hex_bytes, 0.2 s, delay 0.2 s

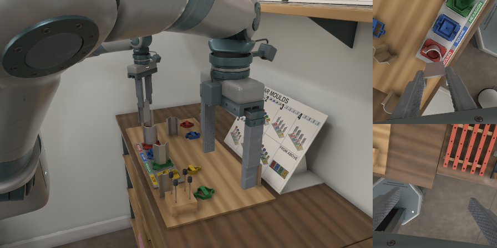R 69 296 489, 0 100 0, 42 0 -91, 128. L -178 423 1178, 0 100 0, -53 0 -85, 40. Base. Camera 638, -1 41 91, 100 2 0

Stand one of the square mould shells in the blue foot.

8018068028008008000009A184D9837F980FA76C1A800800800
